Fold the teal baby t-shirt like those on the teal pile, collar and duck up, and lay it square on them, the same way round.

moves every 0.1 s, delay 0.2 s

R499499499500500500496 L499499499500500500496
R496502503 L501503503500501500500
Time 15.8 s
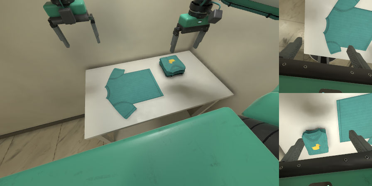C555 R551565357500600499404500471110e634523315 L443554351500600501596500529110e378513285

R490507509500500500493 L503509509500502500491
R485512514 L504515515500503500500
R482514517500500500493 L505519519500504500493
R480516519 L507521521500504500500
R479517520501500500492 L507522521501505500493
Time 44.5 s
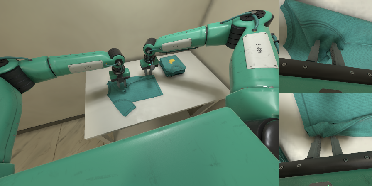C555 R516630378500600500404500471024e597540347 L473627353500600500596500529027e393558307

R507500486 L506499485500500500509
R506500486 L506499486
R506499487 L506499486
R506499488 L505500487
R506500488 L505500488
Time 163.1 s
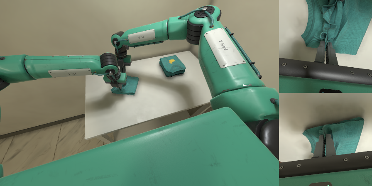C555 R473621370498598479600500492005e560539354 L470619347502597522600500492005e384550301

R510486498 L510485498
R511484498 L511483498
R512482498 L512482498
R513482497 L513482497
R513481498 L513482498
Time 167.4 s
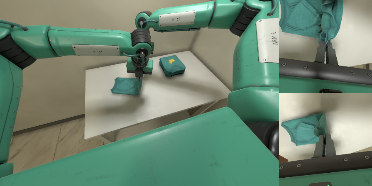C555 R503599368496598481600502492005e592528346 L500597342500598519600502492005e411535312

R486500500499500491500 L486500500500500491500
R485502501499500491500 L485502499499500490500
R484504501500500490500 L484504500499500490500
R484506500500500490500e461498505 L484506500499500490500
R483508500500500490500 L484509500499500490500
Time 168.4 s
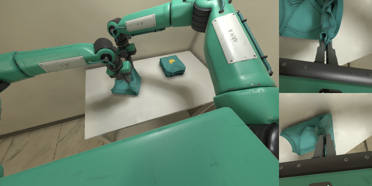C555 R487606370529593478595468492004e558526351 L485604344532593516595468493005e383552300

R487511500500500492500 L488512500499500492500
R488510500500500493500 L489511500499500493500
R489509501499500494500 L490509500500500493500
R491508501499500494500 L490508500500500494500
R492507500500500494500 L492507500499500495500
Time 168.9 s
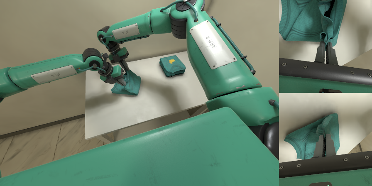C555 R480612370542588478589455492004e541532350 L478610344546588515589455493005e372562291

R494505499500500496500 L494506500499500496500
R497503499500500498500 L496503499
hold
hold
hold
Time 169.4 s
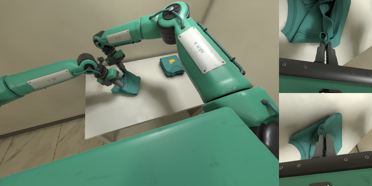C555 R477615370549584477585449493004e532536349 L474614344552584515585448493005e368567286

hold
L501500500
R502499500 L502500500
hold
R502499500
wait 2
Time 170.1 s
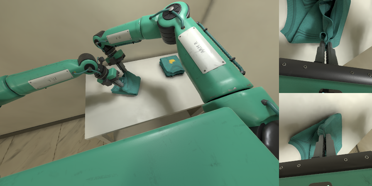C555 R477615371549584477586449493004e532536349 L475614344552584515586449493005e368567286

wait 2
R499502499500500498500 L499501500500500498500
R496504499500500496500 L496503500500500496500
R493506499500499495500 L493506500500500495500
R492507499500499495500 L492507500500500495500
R492508499500500495500 L493507499499500495500
R491508499501500495500 L492508500499501495500
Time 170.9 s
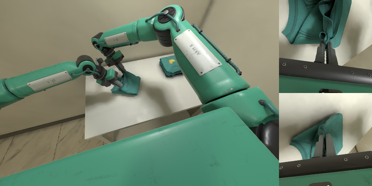C555 R475617371552582477583445493004e527539348 L473615345555582514583445493005e366570283

R491509498501499494500 L492509500499501495500
R492508499501499494500 L492509500499500495500
R492508500500499495500 L492508500499500495500
R493508500500499496500 L493507500499500495500
R494507499501500496500 L495507500499501496500
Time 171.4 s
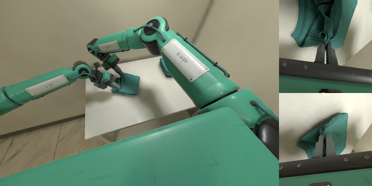C555 R470622371560577478577437494004e516546344 L468620345563577512578437494005e363576278

R495506499501500497500 L495506500500501497500
R496505499500499498500 L496505500500500498500
R497504499500499498500 L497504500500500498500
hold
hold
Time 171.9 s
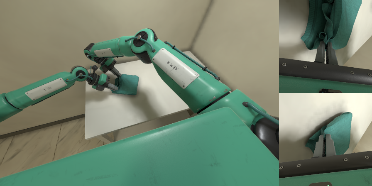C555 R466626371566572479573432494004e507554340 L464624345568572511573432494005e361581273

hold
hold
hold
R501499499500501500510 L501499499499500500510
R501499499500501501500 L501499499499500501500
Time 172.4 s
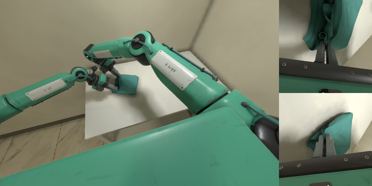C555 R466627371566572479573432494004e507554339 L464625346569572511573431494005e361581273

hold
R502498499500500502500 L501498499
R500498499500500502500 L499499499500500501500
R498498500501500503500 L497499500500500502500
R496499499501500504500 L496499500500500503500
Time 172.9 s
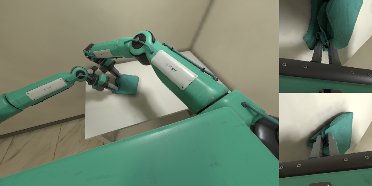C555 R466627371565573479574433494014e508553340 L464625345568572510573432494015e361580274

R495499500500500504500 L495499500500500503500e499493502
R495500500500500504500 L494500500500500504500
R494500499501500505500 L493500500501500505500
R493499500501500506500 L492500500501500506500
R492499500501500507500 L492499500501500506500
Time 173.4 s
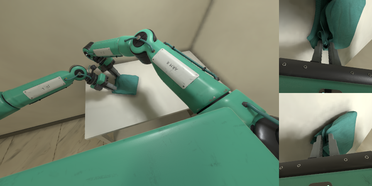C555 R463626371560577479578437493014e508553340 L461625346565576510576436494015e361577274

R492499500500500508500 L492499500500500507500
R492498500500499508500 L491498500500500508500
R493496500501500508500 L492495501501500508500
R493493499501500508503 L493493500501500508503
R495488499501500507500 L494490500501501507500
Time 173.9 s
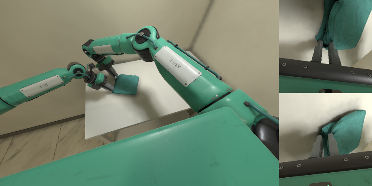C555 R458626372549585480586449493014e511550342 L456624346554583511584446494015e360572275

R498485500501500507500 L495487499500500507500
R501484499501500508500 L497484500500500508500
R505483499501500508500 L499483500501500508500
R509482498500500508500 L501482500501501508500
R511482498500500509503 L502482499501500509503
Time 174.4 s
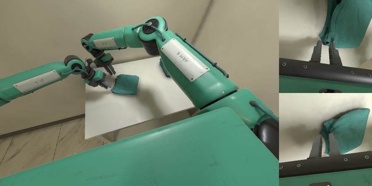C555 R456621372538591481591460492017e517544344 L453619346544589512590457493018e361566277

R513483498500500508500e528483507 L503483499501500508500
R513484498501500508500 L504484499501500508500
R512487498501500507500 L503485499500500507500
R511489498500500506500 L503487499500500506500
R507493499
